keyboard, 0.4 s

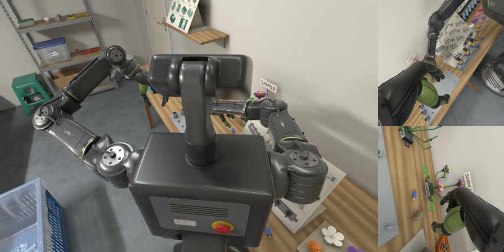R 159 696 838, 50 86 -12, 41 -12 91, 32, tips 15 14 124, 15 79 125, 6 43 74, -10 40 65, -21 39 59. L -170 444 679, 0 100 0, -100 0 -2, 41, tips 15 -19 124, 23 -75 126, 7 -75 126, -10 -41 66, -21 -39 59. Base. Camera 849, -6 65 76, 100 9 0

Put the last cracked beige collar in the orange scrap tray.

R> d8 f51 w2 k2 e1 l8 z6 L> x1
